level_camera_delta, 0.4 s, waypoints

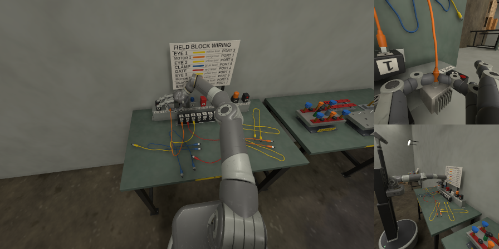R -126 687 793, -65 75 -9, -75 -66 -9, 6, tips 0 -17 157, 30 97 176, 0 12 160, -30 97 176. Base. Head -8 47. Camera 815, 0 73 68, 100 0 0

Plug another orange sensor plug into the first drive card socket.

R499501499500499500494t500501499i500500500m500498499r500500500 B501500500
